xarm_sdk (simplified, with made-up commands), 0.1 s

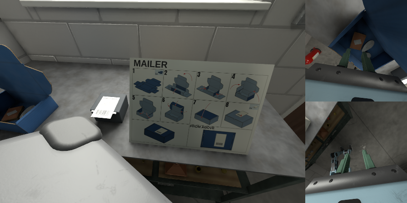R 366 -337 214, 0 1 -100, 0 -100 -1, 38. L 65 768 121, 8 -10 -99, 89 -43 11, 34. Base. Head 37 44. Camera 189 49 425, 57 43 -70, 61 -80 0
right.set_servo_cartesian([365.7, -337.0, 213.9, -179.7, 0.2, 0.1])
right.set_gripper_position(296)
left.set_servo_cartesian([65.4, 768.2, 121.1, 173.5, 3.3, 63.8])
left.set_gripper_position(264)
base.move(0.0, 0.0, 0.0)
head.move(37.3, 44.3)

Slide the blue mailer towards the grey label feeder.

right.set_servo_cartesian([365.7, -336.9, 214.2, -179.7, 0.1, 0.1])
left.set_servo_cartesian([53.5, 799.0, 128.3, 176.3, -0.8, 45.6])
base.move(0.0, 0.1, 0.0)
